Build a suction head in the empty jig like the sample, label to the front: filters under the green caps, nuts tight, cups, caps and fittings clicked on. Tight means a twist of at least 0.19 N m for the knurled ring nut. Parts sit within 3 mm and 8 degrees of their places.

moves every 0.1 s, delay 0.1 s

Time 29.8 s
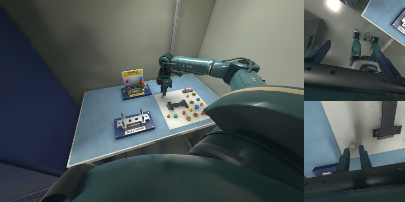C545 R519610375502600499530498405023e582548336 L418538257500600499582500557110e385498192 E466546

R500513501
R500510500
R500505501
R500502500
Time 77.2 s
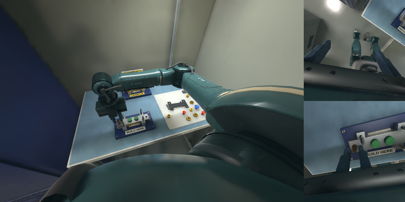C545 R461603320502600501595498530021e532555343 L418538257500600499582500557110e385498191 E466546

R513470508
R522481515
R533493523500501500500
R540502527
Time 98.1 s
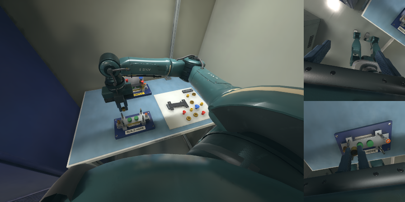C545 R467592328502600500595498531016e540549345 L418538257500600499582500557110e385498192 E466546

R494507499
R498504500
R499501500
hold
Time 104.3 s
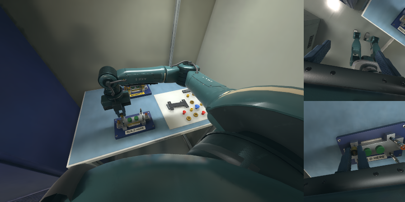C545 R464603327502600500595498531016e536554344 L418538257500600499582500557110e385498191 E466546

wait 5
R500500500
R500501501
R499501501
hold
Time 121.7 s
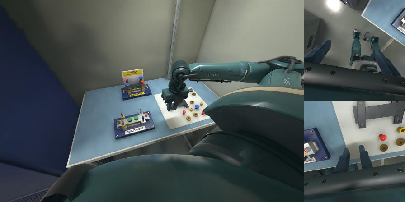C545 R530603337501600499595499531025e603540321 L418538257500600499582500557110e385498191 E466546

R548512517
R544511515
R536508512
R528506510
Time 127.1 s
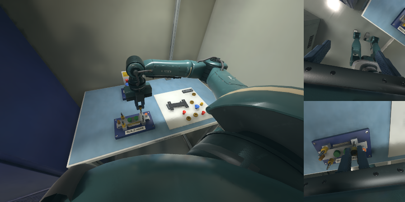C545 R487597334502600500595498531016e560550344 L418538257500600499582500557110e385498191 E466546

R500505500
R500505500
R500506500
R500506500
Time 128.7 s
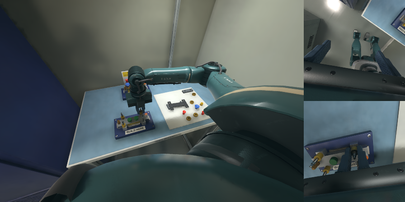C545 R487607334502600500595498531016e561554343 L418538257500600499582500557110e385498192 E466546

R500506500
R500505500
R500503500
hold
hold
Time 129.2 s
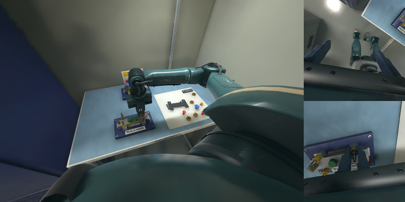C545 R487608334502600500595498531016e561555343 L418538257500600499582500557110e385498192 E466546

R500500500
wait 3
R500500500500500500510
R500500500500500500508
hold
hold
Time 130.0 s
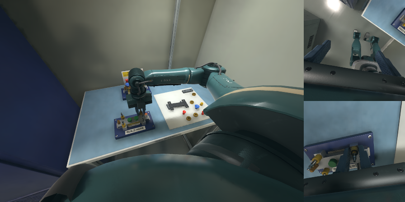C545 R487608334502600500595498531024e561555342 L418538257500600499582500557110e385498191 E466546

R500498500
R500493500
R500484500
R501473500
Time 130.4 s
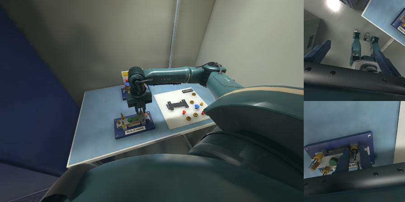C545 R487606334502600500595498531024e561555343 L418538257500600499582500557110e385498191 E466546

R503468500500500500503
R507473501
R512482503
R518495505
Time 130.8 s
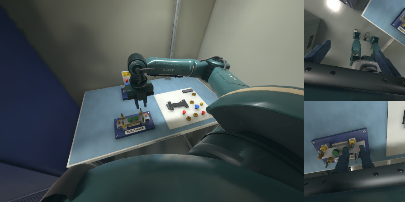C545 R489594335502600500595498531027e562550343 L418538257500600499582500557110e385498192 E466546

R527506508
R538511511
R546511513
R550510513
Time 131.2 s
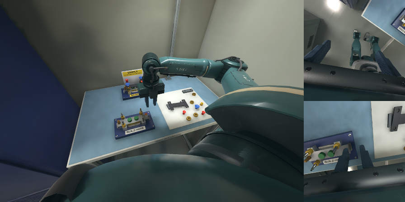C545 R503596339502600500595498531027e574548340 L418538257500600499582500557110e385498191 E466546

R550509513
R550509514
R550509514
R551509514
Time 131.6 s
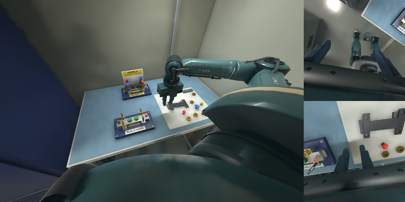C545 R525601345502600499595499531027e595544328 L418538257500600499582500557110e385498191 E466546

R551509514
R550509514
R551508513
R551508513
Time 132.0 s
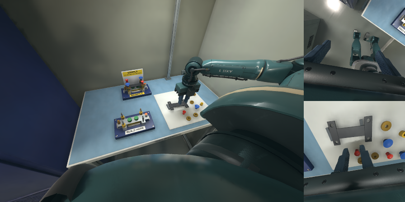C545 R547605350501600498595499531027e608537314 L418538257500600499582500557110e385498191 E466546

R550509514e513489477
R546508513e510493481
R542507511
R534506509
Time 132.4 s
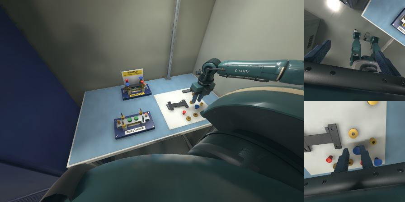C545 R568609356501600498595500531027e614532303 L418538257500600499582500557110e385498191 E466546

R526504507
R517503504
R509502502
hold
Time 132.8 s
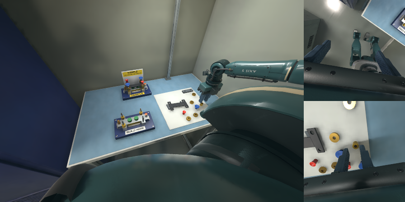C545 R578611358501600497595500531027e616530300 L418538257500600499582500557110e385498191 E466546

hold
hold
hold
R500505500
R500511500
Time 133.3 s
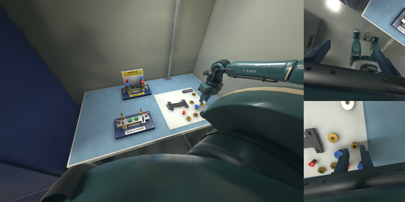C545 R579611359501600498595500531027e616530300 L418538257500600499582500557110e385498191 E466546

R500515500
R500515501
R500512501
R500507500
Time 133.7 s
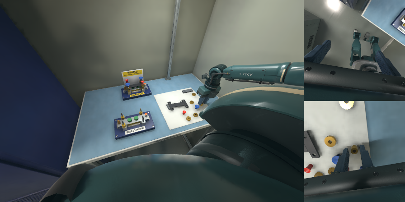C545 R579617359501600497595500531027e615530302 L418538257500600499582500557110e385498191 E466546

R500503499
hold
hold
R500500501500500500473
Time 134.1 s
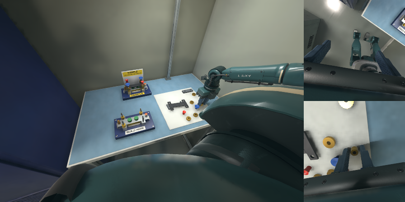C545 R579618359501600497595500531027e615531302 L418538257500600499582500557110e385498191 E466546

hold
hold
hold
hold
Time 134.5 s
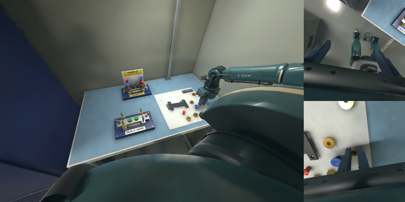C545 R579618359501600497595500531016e615531302 L418538257500600499582500557110e385498191 E466546

hold
R500493499
R499485499
R495475498
R489469496
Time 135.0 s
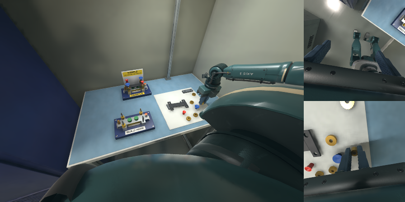C545 R578614358501600498595500531016e615530301 L418538257500600499582500557110e385498191 E466546

R480471491
R470478487
R460486484e498508507
R454492482
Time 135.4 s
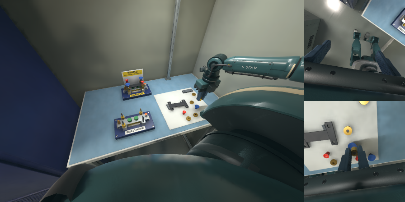C545 R568602354501600498595499531016e616529300 L418538257500600499582500557110e385498192 E466546

R451495481
R450495480
R451495480
R451495480500500501500
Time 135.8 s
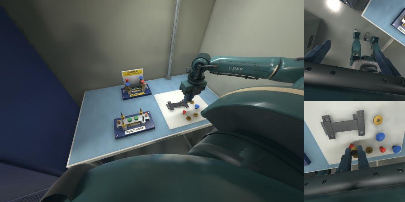C545 R547599346502600498595499531016e612534308 L418537257500600499582500557110e385498192 E466546

R452495480
R451495480
R452495481e464516535
R451494480e457514535
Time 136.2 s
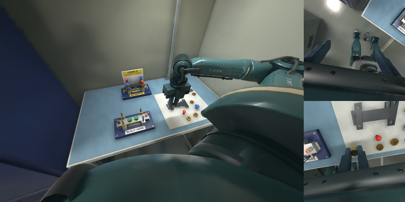C545 R525597337502600499595499531016e601541322 L418537257500600499582500557110e385498192 E466546

R451494480e452514533
R453495480e450512529
R455495482e450510524
R461494484500500500500
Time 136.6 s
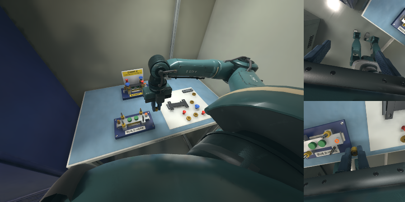C545 R504594329502600500595498531016e581547337 L418537257500600499582500557110e385498191 E466546

R468496486
R476499490
R485503494
R494506498
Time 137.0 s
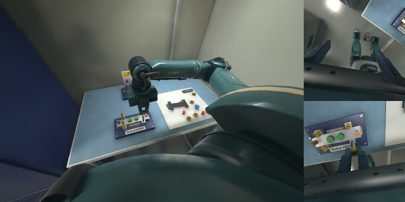C545 R492593324502600501595498531016e563550343 L418538257500600499582500557110e385498192 E466546

R499505499
R500502500
hold
hold
R500501500
